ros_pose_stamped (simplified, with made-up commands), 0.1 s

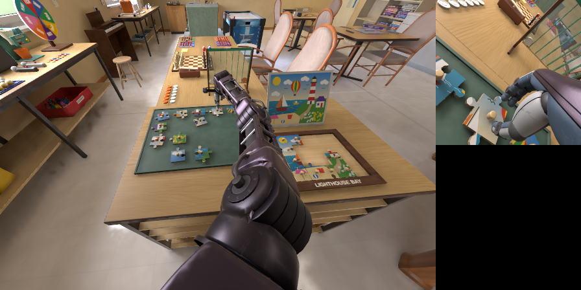R 445 -684 62, 0 0 -100, 58 -81 0, 31, tips 13 17 105, 20 61 106, 5 61 105, -8 34 55, -18 34 49. Base. Head -60 48. Camera 90 -72 510, 33 -58 -74, -87 -50 0
pose: {position: {x: 0.4449, y: -0.6835, z: 0.0623}, orientation: {x: 0.952, y: 0.305, z: -0.002, w: 0.001}}
gripper: {position: 0.0314}
thumb: {thumb_x: 0.0125, thumb_y: 0.0173, thumb_z: 0.1046}
index: {index_x: 0.0201, index_y: 0.0613, index_z: 0.1057}
middle: {middle_x: 0.0053, middle_y: 0.0613, middle_z: 0.1054}
ring: {ring_x: -0.0083, ring_y: 0.0337, ring_z: 0.0555}
little: {little_x: -0.0183, little_y: 0.0338, little_z: 0.0489}
base: {forward: 0.0000, left: 0.0000, turn_left: 0.000}
head: {pan: -1.047, tilt: 0.836}

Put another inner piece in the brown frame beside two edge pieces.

pose: {position: {x: 0.4442, y: -0.6834, z: 0.0623}, orientation: {x: 0.952, y: 0.305, z: -0.002, w: 0.001}}
gripper: {position: 0.0317}
thumb: {thumb_x: 0.0126, thumb_y: 0.0167, thumb_z: 0.1046}
index: {index_x: 0.0201, index_y: 0.0621, index_z: 0.1056}
middle: {middle_x: 0.0053, middle_y: 0.0619, middle_z: 0.1054}
little: {little_x: -0.0180, little_y: 0.0338, little_z: 0.0482}
base: {forward: 0.0001, left: -0.0001, turn_left: 0.000}
